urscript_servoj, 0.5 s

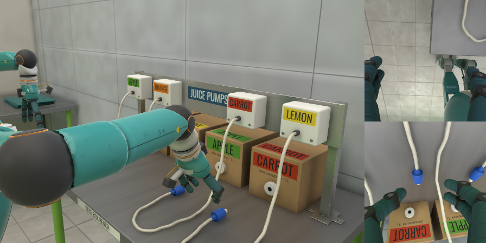R joints 124 122 -97 118 100 -56 -72, 482 -441 96, 49 13 -86, -8 99 11, 58, tips 0 -38 145, 12 37 147, -12 37 146. L joints 102 111 -48 136 -59 96 -34, 321 309 140, 0 1 -100, 0 -100 -1, 126, tips 0 75 145, 12 -74 147, -12 -74 147. Torso joints 380. Base. Camera -28 -938 469, 64 72 -27, 75 -66 1
servoj([2.1664, 2.1265, -1.6943, 2.0512, 1.7422, -0.9797, -1.2492]) # right
rq_move(137) # right
set_thumb([0.000, -0.038, 0.145]) # right
set_index([0.012, 0.037, 0.147]) # right
set_middle([-0.012, 0.037, 0.146]) # right
servoj([1.7783, 1.9327, -0.8379, 2.3821, -1.0371, 1.6756, -0.5866]) # left
rq_move(0) # left
set_thumb([0.000, 0.075, 0.145]) # left
set_index([0.012, -0.074, 0.147]) # left
set_middle([-0.012, -0.074, 0.147]) # left
set_torso([0.380])
set_base([0.000, 0.000, 0.0000])

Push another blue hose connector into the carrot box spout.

servoj([2.1314, 2.1285, -1.7267, 2.0502, 1.7242, -0.9165, -1.2627]) # right
rq_move(136) # right
set_middle([-0.012, 0.038, 0.146]) # right
servoj([1.7787, 1.9323, -0.8376, 2.3819, -1.0370, 1.6765, -0.5863]) # left
